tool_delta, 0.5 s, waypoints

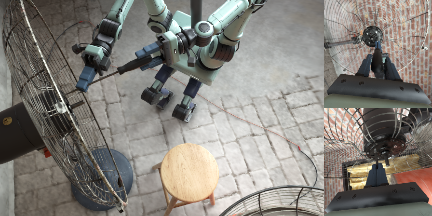R -238 710 395, -30 1 -95, 1 100 1, 5. L -60 705 486, -89 2 -46, -17 -94 29, 38. Camera 1775, 0 91 42, 100 -1 0

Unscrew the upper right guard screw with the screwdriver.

R501501501499500501495 L501499499499500643500
